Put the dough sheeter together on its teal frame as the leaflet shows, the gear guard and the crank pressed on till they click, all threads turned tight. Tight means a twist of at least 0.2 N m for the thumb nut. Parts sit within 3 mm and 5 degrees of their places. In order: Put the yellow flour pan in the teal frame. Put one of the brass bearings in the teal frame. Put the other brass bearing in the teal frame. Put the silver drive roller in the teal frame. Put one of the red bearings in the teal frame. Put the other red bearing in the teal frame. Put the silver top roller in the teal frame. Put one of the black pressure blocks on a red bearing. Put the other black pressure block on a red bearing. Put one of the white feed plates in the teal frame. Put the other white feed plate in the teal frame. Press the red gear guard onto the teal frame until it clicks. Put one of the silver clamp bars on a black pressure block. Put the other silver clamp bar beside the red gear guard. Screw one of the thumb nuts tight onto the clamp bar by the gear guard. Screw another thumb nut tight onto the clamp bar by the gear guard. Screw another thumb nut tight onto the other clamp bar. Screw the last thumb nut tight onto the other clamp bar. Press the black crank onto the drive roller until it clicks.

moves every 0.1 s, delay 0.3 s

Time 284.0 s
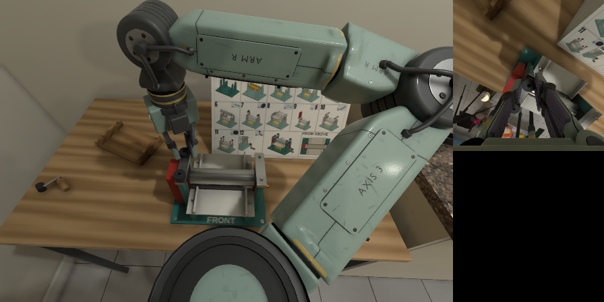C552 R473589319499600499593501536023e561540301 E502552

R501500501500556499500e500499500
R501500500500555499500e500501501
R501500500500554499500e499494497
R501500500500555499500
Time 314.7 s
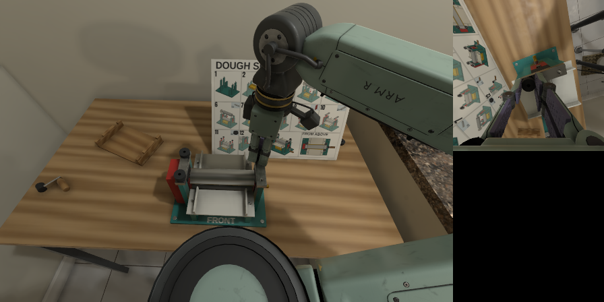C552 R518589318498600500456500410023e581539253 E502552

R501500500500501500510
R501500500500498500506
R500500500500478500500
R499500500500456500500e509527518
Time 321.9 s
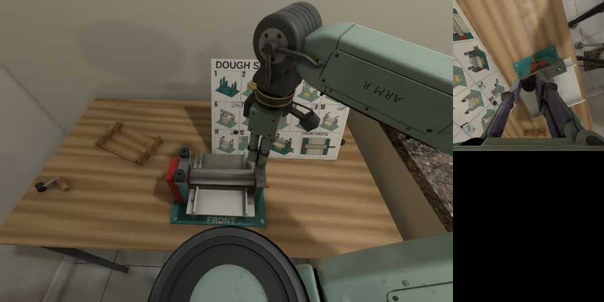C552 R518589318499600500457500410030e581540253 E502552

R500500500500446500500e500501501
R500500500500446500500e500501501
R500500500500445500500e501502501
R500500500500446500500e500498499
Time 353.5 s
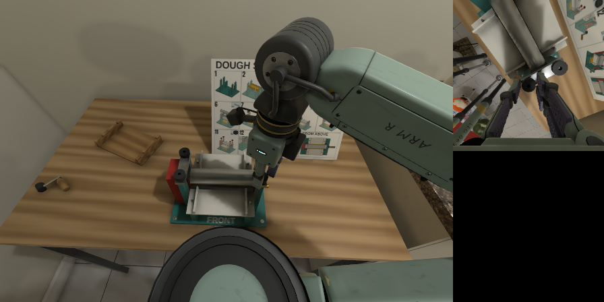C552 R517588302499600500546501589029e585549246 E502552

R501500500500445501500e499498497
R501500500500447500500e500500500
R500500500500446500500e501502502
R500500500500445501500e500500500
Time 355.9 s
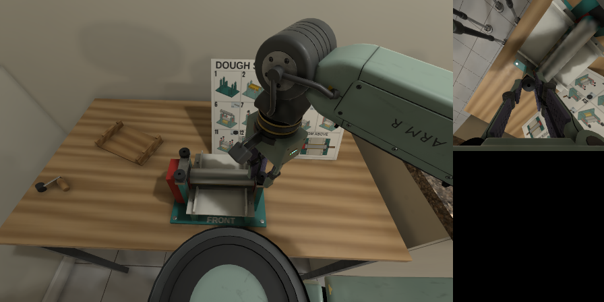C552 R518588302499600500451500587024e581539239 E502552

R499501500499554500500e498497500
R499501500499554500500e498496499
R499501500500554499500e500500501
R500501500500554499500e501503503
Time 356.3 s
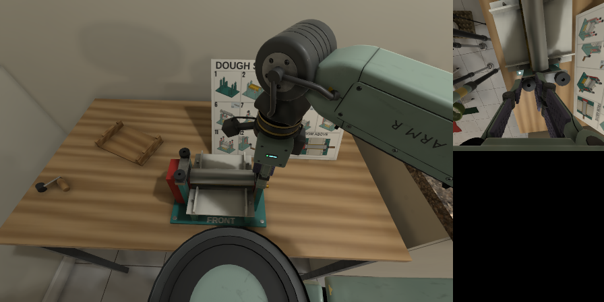C552 R518589302499600500532500595024e581539238 E502552

R500501500500555500500e501504503
R500501500500555500500e499499500
R500501500499554500500e499498499
R500501500499554499500e501500501
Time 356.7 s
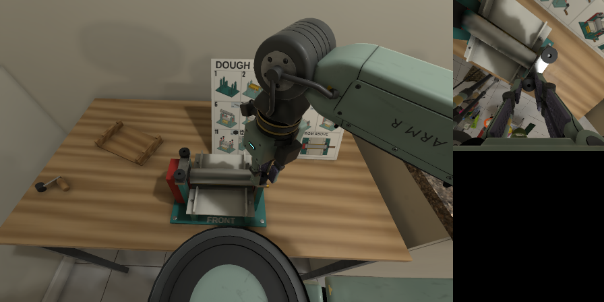C552 R517588302499600500591501541023e581539238 E502552

R500500500500554499500e501502502
R500500500500554499500e501502502
R500500500500554499500e499498500
R500500500499555499500e500497499
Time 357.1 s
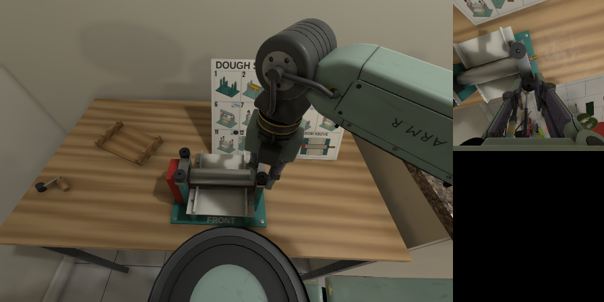C552 R518588302499600500591501459023e581539238 E502552

R500500500499556500500e500500501
R500500500499556500500e501502502
R500500500500550499500e501501502
R500500500500532499500e501501502
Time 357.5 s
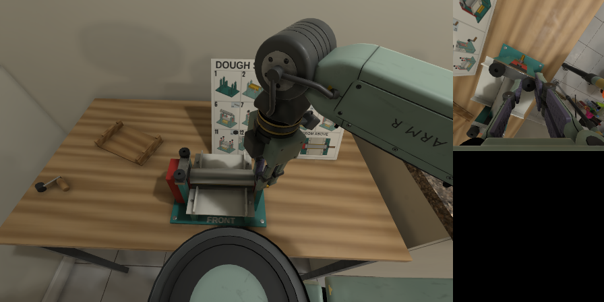C552 R518588302499600500532500405023e581539238 E502552

hold
hold
hold
R499500500500501500510
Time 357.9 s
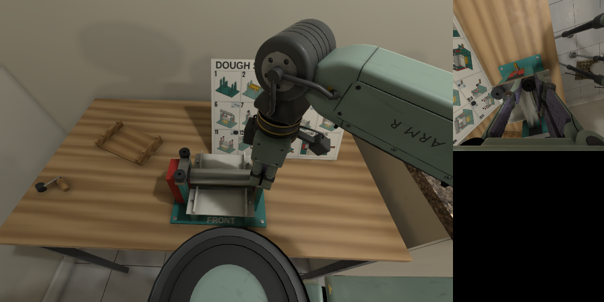C552 R518589302499600500464500407023e581539239 E502552

R499500500500498500506
R499500500500478501500
R500500500500457501500
R501500500500447500500e509522517
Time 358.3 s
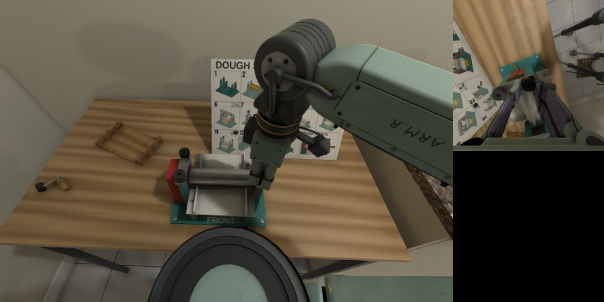C552 R517589302499600500462500407025e581539239 E502552

R500500500500445500500e504512511
R499500500500446500500e501503504
R500501500500445500500e499498500
R500500500500446500500e501501501
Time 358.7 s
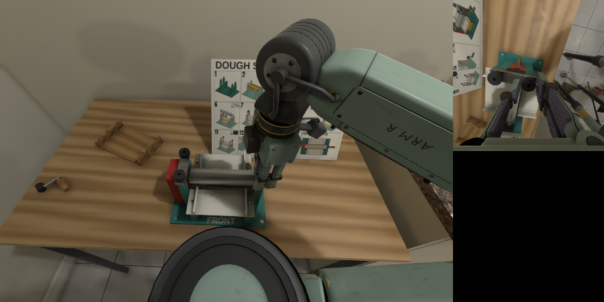C552 R518589302499600500525500403030e584548244 E502552

R500500500500445501500e501503502
R500500500500445501500e500500499
R500500499500445500500e499496497
R500500499500446500500e500499499
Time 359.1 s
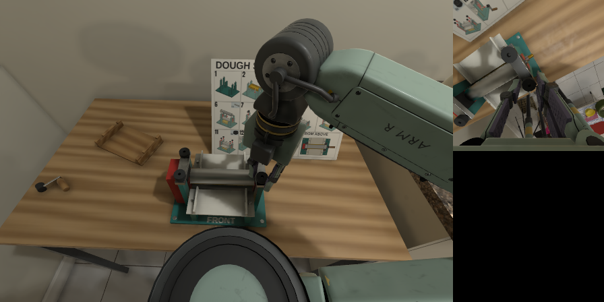C552 R517589302499600500589501454030e585549246 E502552

R500500500500445501500e500502501
R500500501500445501500e500500499
R500500500500446500500e500498499
R500500499500446500500e501501500
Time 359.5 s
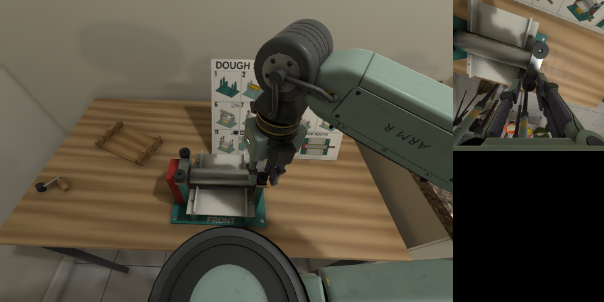C552 R517589302499600500594501534030e585548246 E502552

R500500500500445501500e501501499
R501500500500446501500e499498497
R501500500500447500500e499497498
R500500500500444500500e501502502
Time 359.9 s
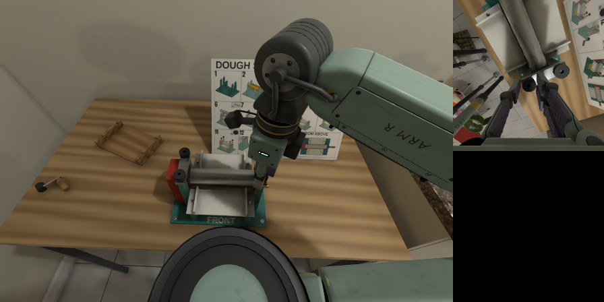C552 R517589302499600500537501593030e585549246 E502552

R500500500500444501500e501503502
R500500500500445501500e500500499
R500500500500446500500e500499500
R500500500500446500500e500501502
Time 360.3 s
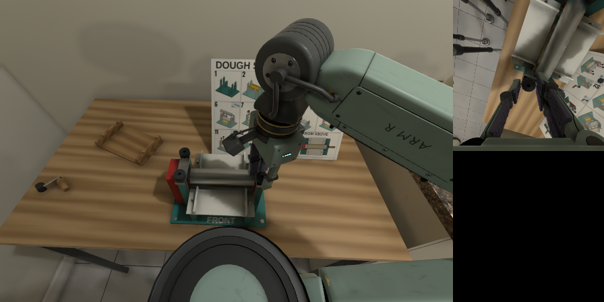C552 R518589302499600500456500590030e585549245 E502552

R500500501500445501500e500500500
R500500501500444501500e499497498
R500500500500445500500e503510509
R500500500500446500500e507527522
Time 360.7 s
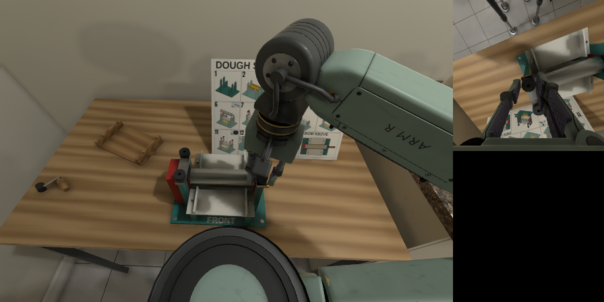C552 R518589302499600500404499529030e585549246 E502552

R500500501500449501489
R500500500500469500500
R500500500500491500500
R500500500500520499500e498483487
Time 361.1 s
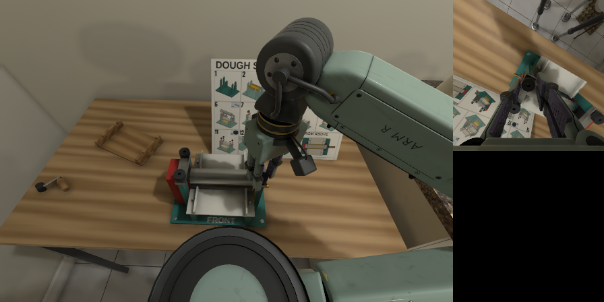C552 R518588302499600500414499449030e586554250 E502552

R500500499500544499500
R500500499500553499500e491463471
R499501499500555500500e488461469
R499501499500555500500
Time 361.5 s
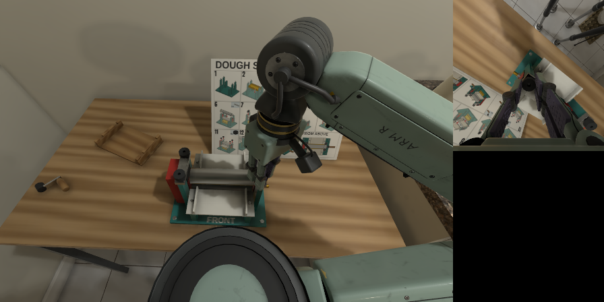C552 R518588302499600500412499452024e587557252 E502552

R499501499499555500500e489475483
R499501499499556500500e495490494
R499501499500554499500e498496498
R499501500500555499500e499498500
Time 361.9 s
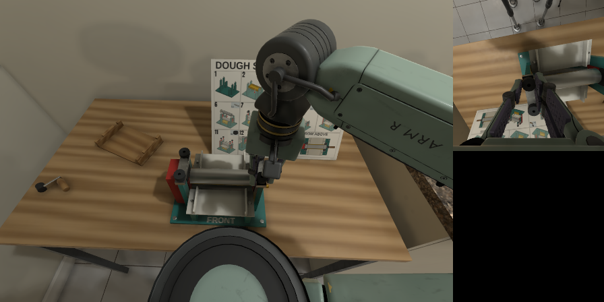C552 R518589302499600500405499533023e582542240 E502552

R499501500499556500500e500501502
R499501500499555500500e501502503
R499501500500554500500e498498500
R499501500500556499500e499497499
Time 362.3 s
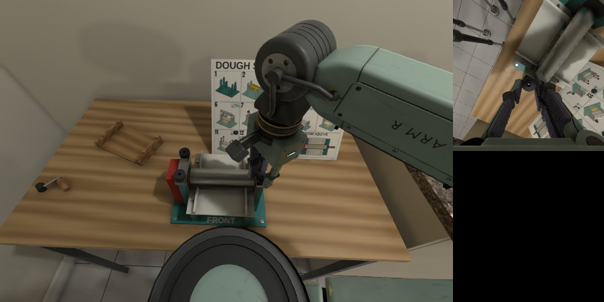C552 R518589302499600500461500592023e581539238 E502552

R499501500500554499500e500500502
R499501501500554500500e501503503
R499501501500555500500e502503503
R499501501500554500500e500500500
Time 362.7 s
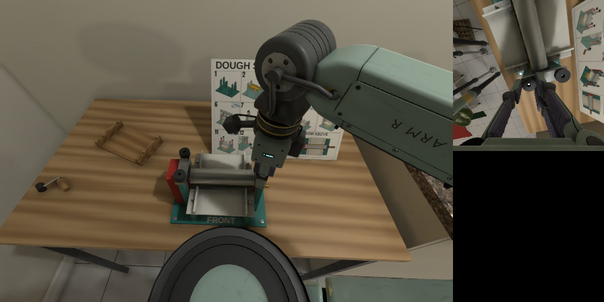C552 R518589302499600500542500591023e580538238 E502552

R500501501500555499500e499498499
R500501501500555499500e500500500
R500501500500555499500e501502502
R500501500500554499500e502503503
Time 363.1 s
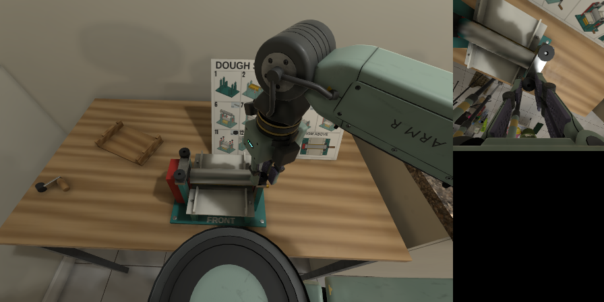C552 R517589302499600500595501531023e581539238 E502552

R500501500500554499500e502502502
R500501500500554499500e499498499
R500501500499555499500e499497500
R500501500499554500500e501502502
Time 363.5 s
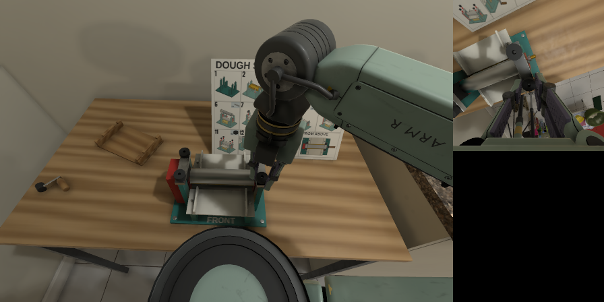C552 R517589302499600500587501450023e581539238 E502552

R500501500500555500500e501503502
R500500500500556499500e499497499
R500500499499550499500e498495498
R500500499499532500500
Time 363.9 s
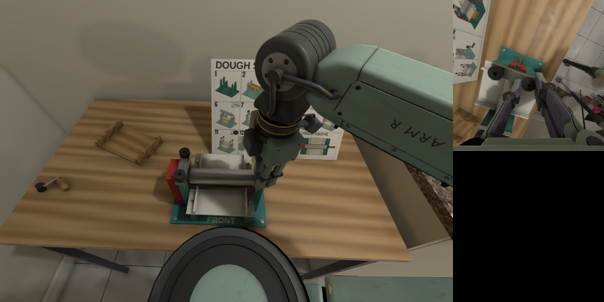C552 R517589302499600500521500402023e581539238 E502552

R500500499500511500500
hold
hold
R500500499500500500510
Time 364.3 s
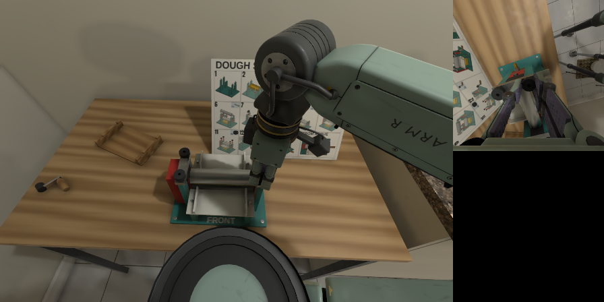C552 R518589302499600500463500407023e580538237 E502552

R500500499500497500506
R500500500500478500500e509518513
R500500501500456500500
R500500501500447501500e511527520
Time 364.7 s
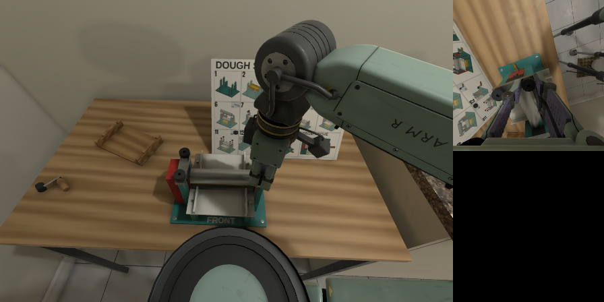C552 R518589302499600500462500408028e580537237 E502552

R499500500500446500500e506515513
R499500499500446500500e502505506
R500501500500445500500e499499500
R501500500500446500500e500500500
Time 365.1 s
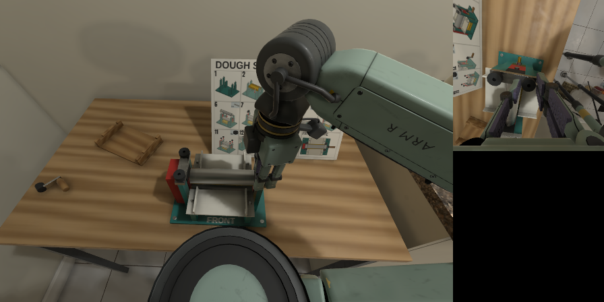C552 R518589302499600500525500403030e584547244 E502552

R500499500500445501500e500501501
R500500500500445501500e499499499
R500501500500445500500e499497498
R500500500500445500500e501501501
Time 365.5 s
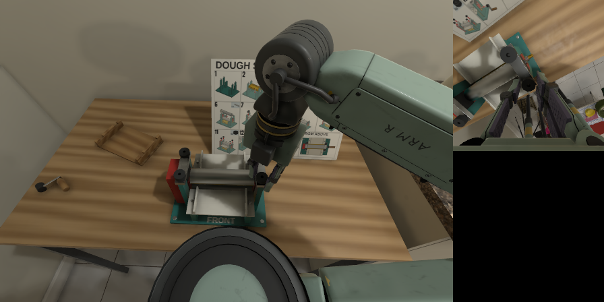C552 R517589302499600500589501454030e585549245 E502552

R500500500500447501500e500501501
R500500500500446501500e499498498
R500500500500449500486e501502502
R500500500500467500500e501503502
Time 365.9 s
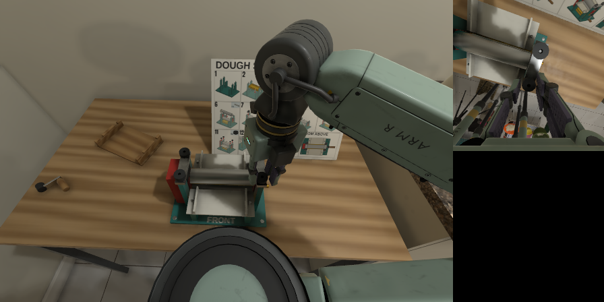C552 R517589302499600500594501535030e585549246 E502552

R500500500500491500500e499496496
R500500500500520500500
R500500500500544500500
R500500500500554500500e487472480
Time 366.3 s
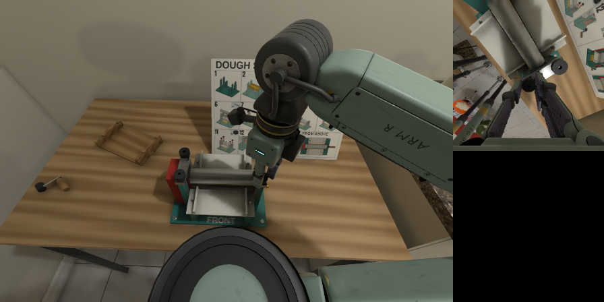C552 R517589302499600500558501581024e585549246 E502552

R500500500500555499500e494487491
R500500500500555499500e500499500
R500500500499555499500e501499500
R500500499499554500500e499497498
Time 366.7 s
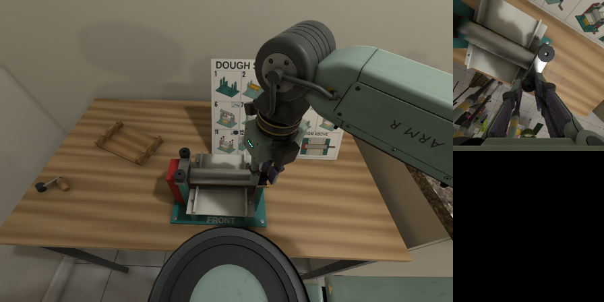C552 R517589302499600500595501531023e581540239 E502552

R499500499500552500500e500501500
R499500499500533500500e501503502
R499500500500513500500
hold
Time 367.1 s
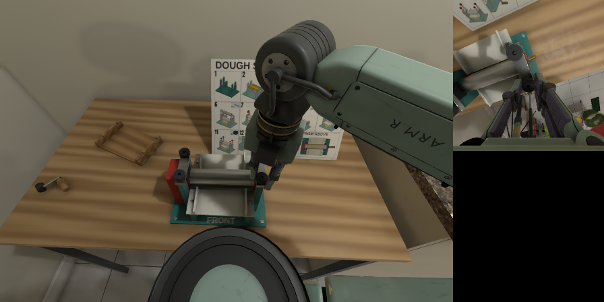C552 R518589302499600500588501452023e581539238 E502552

hold
R500500500499524500500e499498500
R500500500499543500500e501502502
R500500500500531499500e502504503
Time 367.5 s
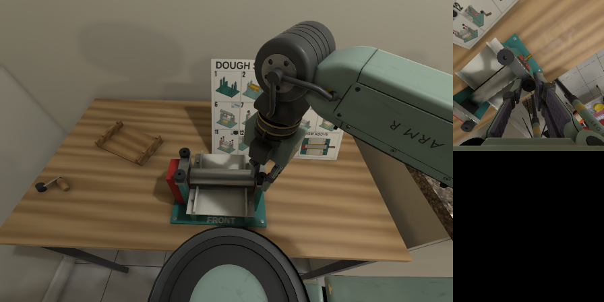C552 R517589302499600500576501436023e581540239 E502552

R500500499500512499500
R499500499500503500500
hold
R499500499500504500500
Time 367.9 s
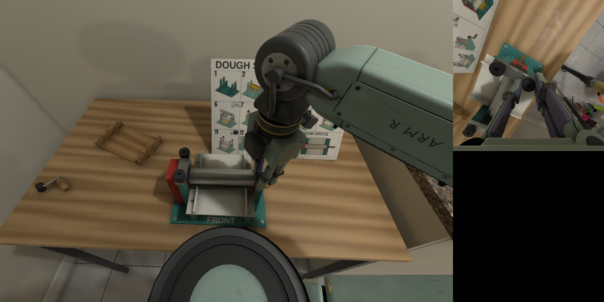C552 R518589302499600500545500411023e581540239 E502552

R499500499500523500500e497494496
R499500499499540500500e499496498
R499500500499531501500
R499500500500512500500e499498499
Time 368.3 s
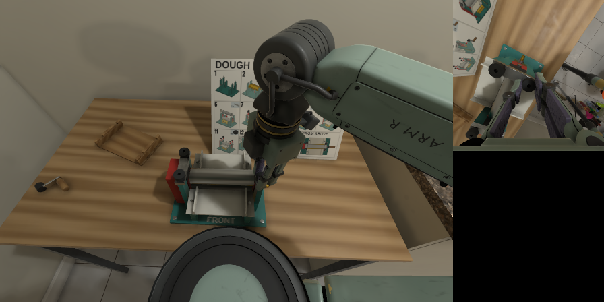C552 R518589302500600500538500407023e581539239 E502552

hold
R500500500500501500500
R500500500500504500490e501502501
R500500500500520500500e501502501
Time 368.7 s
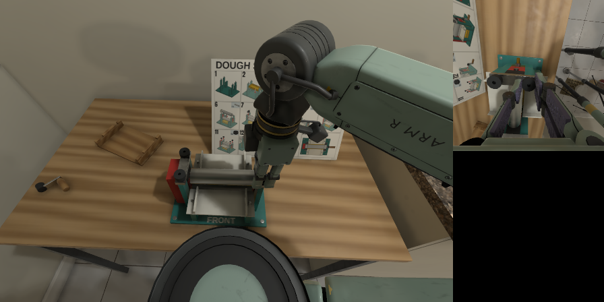C552 R517589302499600500504500400023e581538238 E502552

R500500500500534500500e499498498
R500500499500526500500e498497498
R500500499499510500500
hold
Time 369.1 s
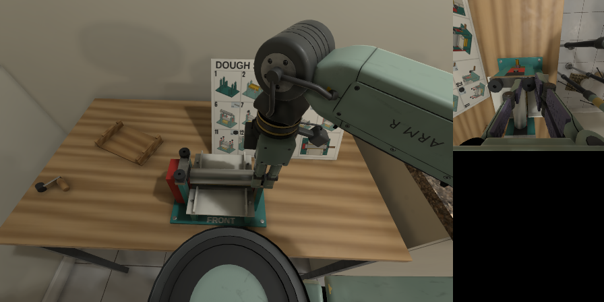C552 R517589302499600500484500401024e581539239 E502552

hold
R499500500500500500500
hold
hold
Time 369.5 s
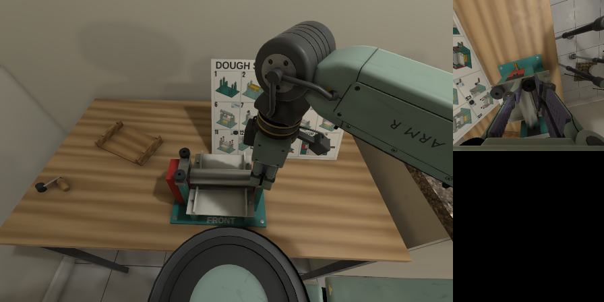C552 R518589302499600500469500405023e581539238 E502552

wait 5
R499500500500500500512
hold
hold
hold
R500495500
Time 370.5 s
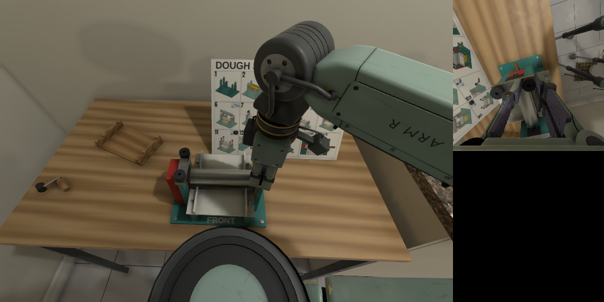C552 R517589302499600500469500405028e580538238 E502552

R498484500500498500500e500499504
R493475501500494500500e501500514
R485469502500488500500e501500528
R477471503500484500503e500500540
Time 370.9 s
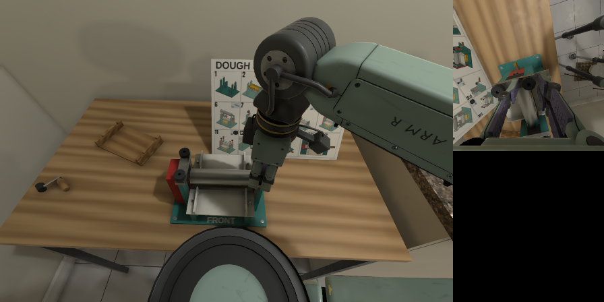C552 R517587302499600500469500405035e580538238 E502552

R471479503499482500500e497497545
R468489503499481500500e492491541
R464496503500481500500e489488538
R463499502500481501500e486489538
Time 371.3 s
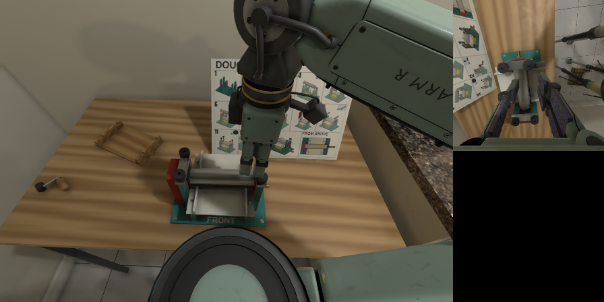C552 R510574303499600500488500401036e580537249 E502552

R461502502500481501500e484495545
R461503503500481501500e481496547
R460504503500481501500e477493543
R461505502500482500500e474491538
